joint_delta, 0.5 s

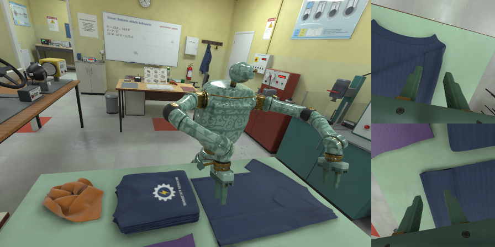R joints 101 45 -100 84 -124 78 112, 632 -292 935, 35 -1 -94, -94 2 -35, 37. L joints 102 46 -103 77 -118 74 102, 645 330 931, 34 0 -94, 94 -2 34, 37. Torso joints 291. Base. Camera 1032 -621 1459, -86 30 -41, 28 95 13

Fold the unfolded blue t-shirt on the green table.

R581579464660534623503503 L584574463684502636534503 B500500500
